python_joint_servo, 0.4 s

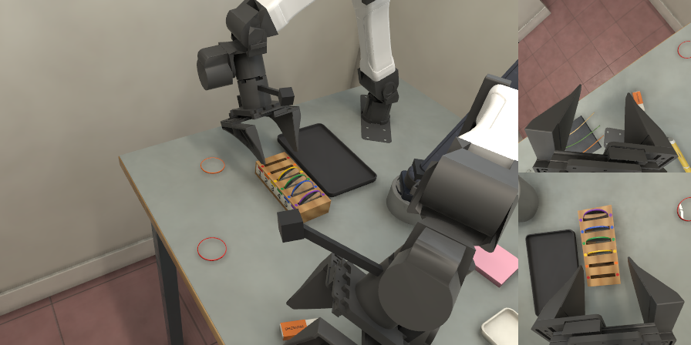R joints 35 21 98 65 62 81, 271 -11 80, -32 35 -88, 74 68 0, 75. L joints -63 -53 137 72 68 112, 217 389 157, 50 18 -85, -9 -96 -25, 75. Camera 241 663 621, 7 -74 -66, -99 -15 6
right.servo_j([0.603, 0.375, 1.709, 1.129, 1.083, 1.411])
right.gripper.move(0.075)
left.servo_j([-1.104, -0.933, 2.397, 1.251, 1.193, 1.963])
left.gripper.move(0.075)

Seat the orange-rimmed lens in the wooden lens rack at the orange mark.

right.servo_j([0.660, 0.384, 1.580, 1.197, 1.352, 1.406])
